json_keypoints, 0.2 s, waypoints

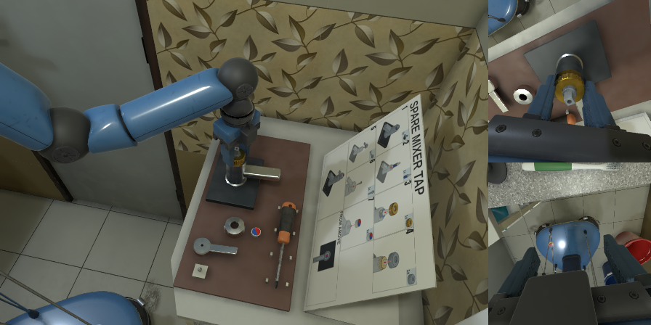R 454 -81 142, 0 0 -100, 0 -100 0, 94. L 500 450 121, 0 0 -100, 60 80 0, 40. Base. Camera 583 -71 786, -7 60 -80, 99 16 3
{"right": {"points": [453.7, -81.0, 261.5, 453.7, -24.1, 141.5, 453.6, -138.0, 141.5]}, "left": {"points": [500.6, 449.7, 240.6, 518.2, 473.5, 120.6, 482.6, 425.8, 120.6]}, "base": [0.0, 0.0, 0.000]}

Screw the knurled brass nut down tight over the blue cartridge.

{"right": {"points": [454.0, -81.4, 261.3, 454.0, -24.4, 141.3, 453.9, -138.4, 141.3]}, "left": {"points": [501.2, 448.7, 240.4, 526.1, 459.8, 120.4, 475.8, 437.7, 120.5]}, "base": [0.0, -0.1, 0.000]}
